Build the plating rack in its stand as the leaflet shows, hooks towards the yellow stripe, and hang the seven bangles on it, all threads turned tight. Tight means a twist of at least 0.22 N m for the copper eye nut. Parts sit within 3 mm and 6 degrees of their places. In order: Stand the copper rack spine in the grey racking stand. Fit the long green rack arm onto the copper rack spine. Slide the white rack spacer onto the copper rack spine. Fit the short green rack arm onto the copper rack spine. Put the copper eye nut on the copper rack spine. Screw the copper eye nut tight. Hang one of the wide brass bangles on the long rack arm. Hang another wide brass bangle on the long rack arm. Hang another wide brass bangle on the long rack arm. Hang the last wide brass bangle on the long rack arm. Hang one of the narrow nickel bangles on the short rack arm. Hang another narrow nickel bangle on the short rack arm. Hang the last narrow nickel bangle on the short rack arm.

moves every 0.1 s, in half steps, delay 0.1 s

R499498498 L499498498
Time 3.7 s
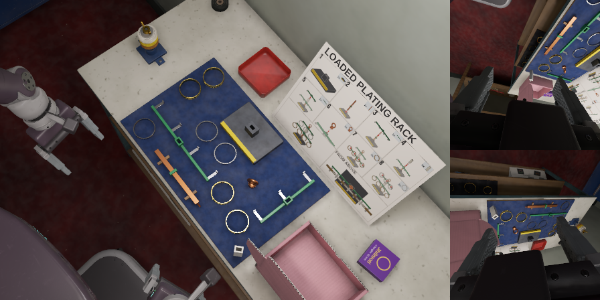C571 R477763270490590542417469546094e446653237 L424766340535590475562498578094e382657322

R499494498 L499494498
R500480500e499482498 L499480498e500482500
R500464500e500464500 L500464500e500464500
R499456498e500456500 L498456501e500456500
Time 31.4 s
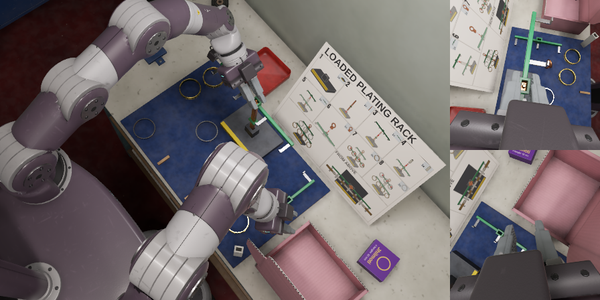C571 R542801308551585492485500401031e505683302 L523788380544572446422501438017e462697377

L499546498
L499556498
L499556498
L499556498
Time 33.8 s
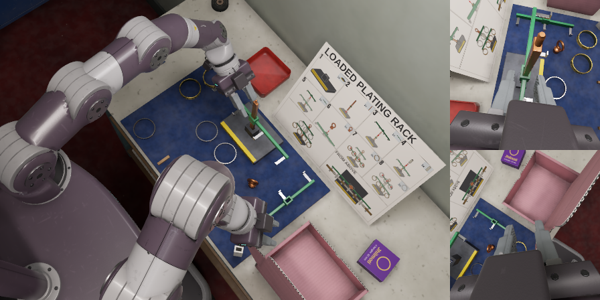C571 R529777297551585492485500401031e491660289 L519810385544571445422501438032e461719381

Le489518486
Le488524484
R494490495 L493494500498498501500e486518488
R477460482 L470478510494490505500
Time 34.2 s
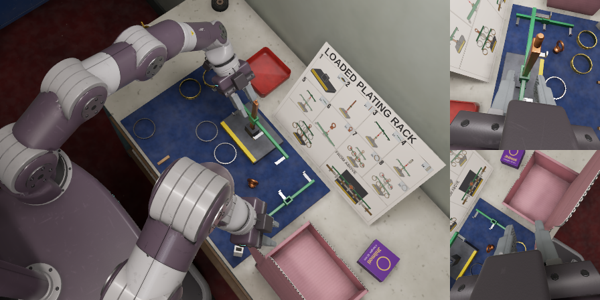C571 R528777297551585492485500401031e490660288 L519809385544572446422500438032e459722378

R463434470 L448464514489482506500
R461436467 L441464501483474507500
R468452474 L445474486480470510500
R485476486 L450480480478470511500
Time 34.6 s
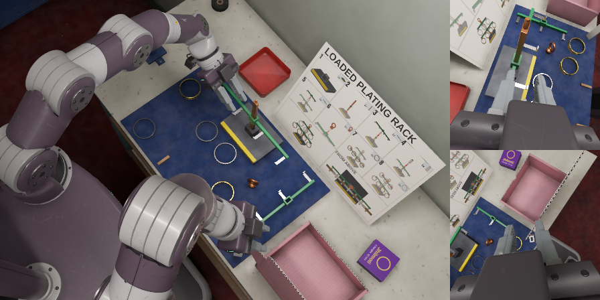C571 R521765292552585493485500401031e483650279 L509803386549569446433491427032e452715380

R498494494 L453484483478470511500
L453484483478470511500
L451482481478470511500
L450482480480468510500e466468495
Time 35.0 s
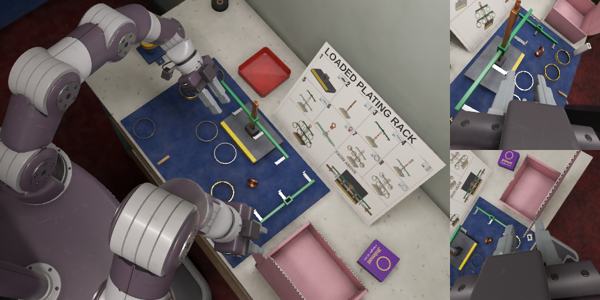C571 R521764291551585492485500401031e481648276 L499800383556565448452474416032e446707380

L453482480481468511500e466472491
Re500500497 L457484482481468511500
L462486486483468510500
L467488489483468510500
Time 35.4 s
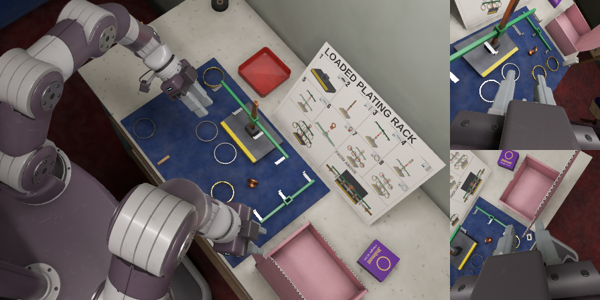C571 R520763291551585492485500401031e481648276 L490797379563563454477459412032e438700378

L471488491484468512500
L475490493487466512500
L479492495489466513500
L484494499489466513500
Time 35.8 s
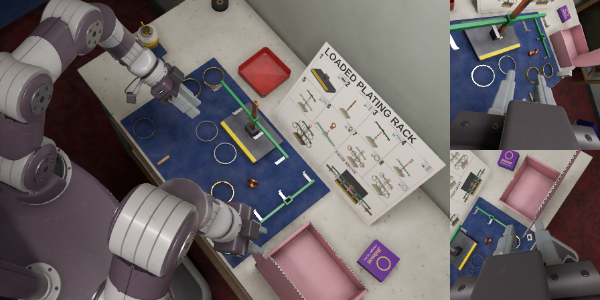C571 R521763291551585492485500401031e481648276 L484794378568564464503449414032e433694376

L488494501491464512500
L491494502492464513500
L491496502493466515500
L492496503495466514500
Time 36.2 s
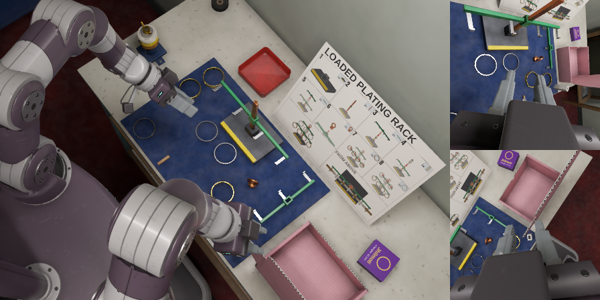C571 R521763291551585492485500401031e481648276 L482794379569569478530445422032e431689372

L492496503495464514500
L491496502495464514500
L488496501495464514500
L490494503497464512500
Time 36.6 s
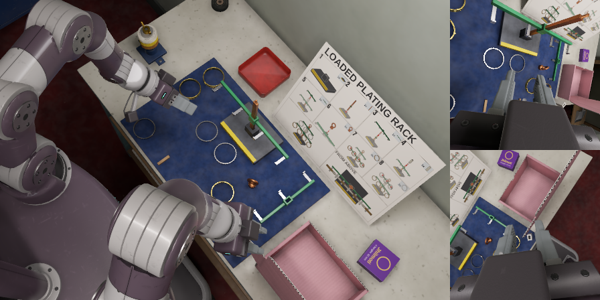C571 R521763291551585492485500401031e481648276 L480793380565576493555447436032e432684367

L490494503497464512500
L490494503497464512500
L488496501497464512500
L488496501494464512500
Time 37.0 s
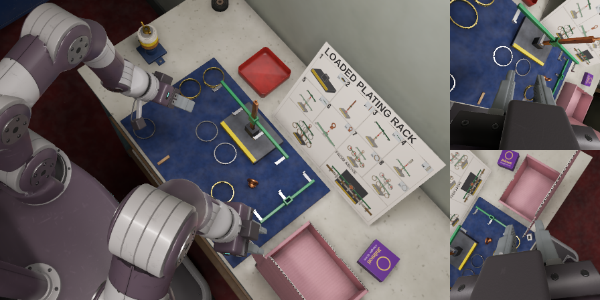C571 R521763291551585492485500401031e481648276 L478793382557582508575452455032e433680361

L488496501494464512500
L488494501496464511500
L488494501494464509500
L487494499493462508500
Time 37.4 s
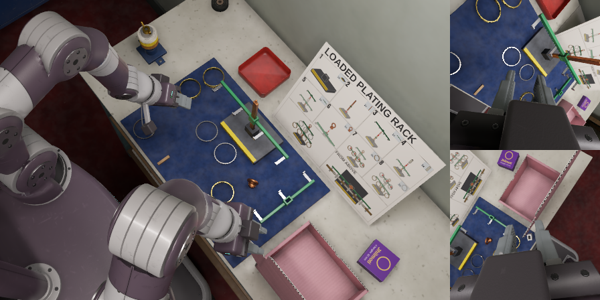C571 R521763291551585492485500401031e481648276 L475792382546587519588457480032e434677354

L488494501492462506500e496498471
L488494501492464506500e497498475
L488494501490464507500e502494486
L489496498488464507500e506492491
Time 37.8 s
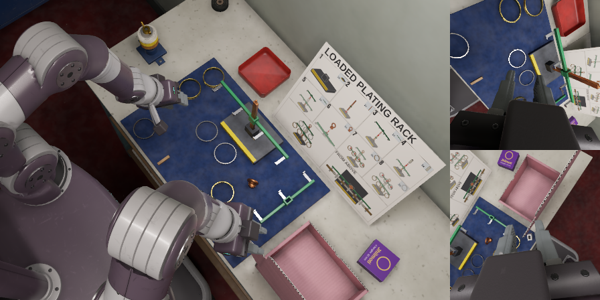C571 R521763291551585492485500401031e481648275 L473791383536590525592461508032e433676349

L490496497488464507500
L490496497488464507500
L489496496486466505500
L488496497484466505500
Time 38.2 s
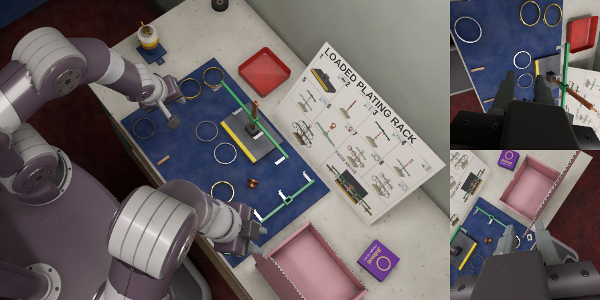C571 R521763291551585492485500401031e481648275 L470791383524594524588468536032e433675346

L489496498484466505500
L492498499485466506500
L490496497485466506500
L488494494482466506500
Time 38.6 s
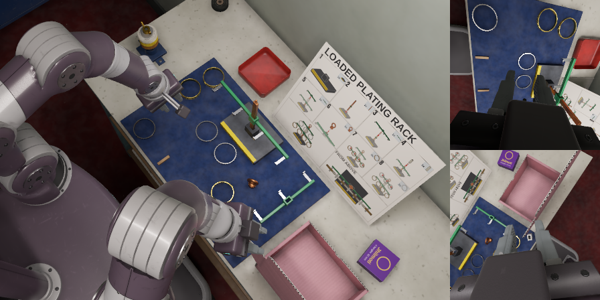C571 R521763291551585492485500401031e481648275 L468791382515597518576477560032e435674348

L488494494484466505500
L486494495485466506500
L482492496485466506500
L478488497485464506500
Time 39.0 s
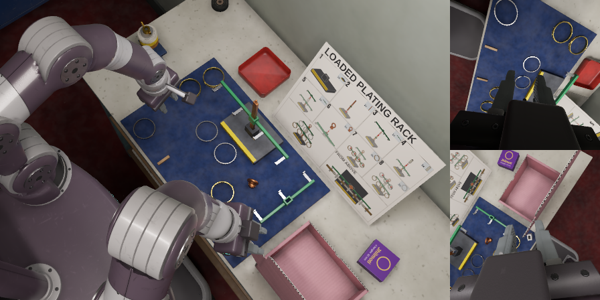C571 R521763291551585492485500401031e481648275 L466789382507599508559489580032e436673350

L475486496486466508500
L478490497490474507500
L483494497494484505500
L492498499497492502500
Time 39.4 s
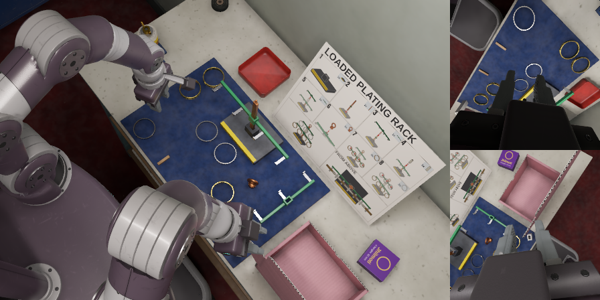C571 R521763291551585492485500401031e481648275 L461787381501600500540499592032e435672352

hold
L499498498
hold
hold
hold
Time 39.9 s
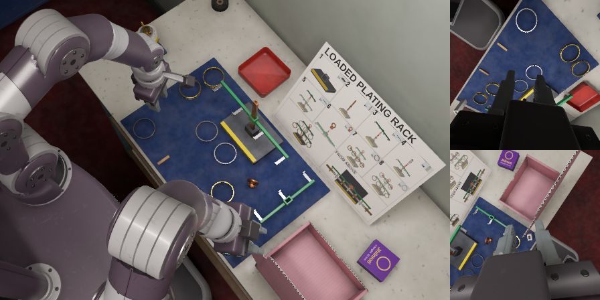C571 R521763291551585492485500401031e481648275 L461787381501600499538500593032e434672352

R497502502
R492514513
R485534531501500502500
R474556549
R461578558500500503500e497564604
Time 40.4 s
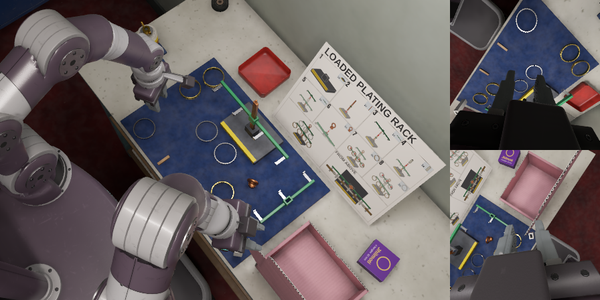C571 R519767294551586492485500401031e481651281 L461787381501600500538500593032e434672352

R448594558e486578612
R443600547501500502500e472588603
R442594533e465586583
R451574518e465572561
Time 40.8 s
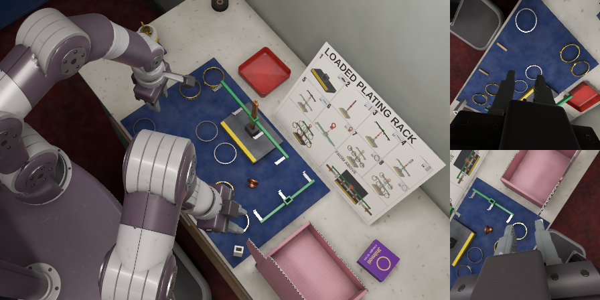C571 R510786306551586491484499401031e479668303 L461788381501600500538500593032e435672352

R468550507e475548536
R486524501
R496506498
hold
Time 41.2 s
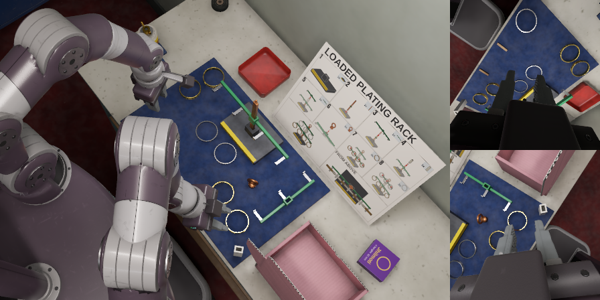C571 R503798309551586491484499401031e473679312 L460787381501600499538500593032e434672352

hold
R508516487
R518534474
R528552464
